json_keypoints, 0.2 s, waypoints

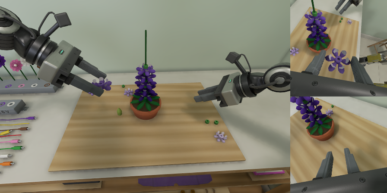R 441 -273 137, 54 51 -67, 69 -73 0, 27. L 440 44 237, -7 -74 -67, -100 9 0, 60. Base. Head -11 42. Camera 122 -16 460, 73 -14 -67, -19 -98 0
{"right": {"points": [375.4, -334.2, 217.3, 424.4, -255.7, 137.3, 456.8, -290.1, 137.3]}, "left": {"points": [448.2, 133.0, 318.0, 400.7, 47.9, 237.5, 480.0, 40.9, 237.3]}, "base": [0.0, 0.0, 0.000], "head": [-0.194, 0.734]}

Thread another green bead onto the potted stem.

{"right": {"points": [363.5, -366.5, 184.3, 413.9, -288.8, 104.3, 445.7, -323.9, 104.3]}, "left": {"points": [455.2, 102.5, 360.0, 411.9, 15.4, 279.5, 490.5, 12.0, 279.4]}}
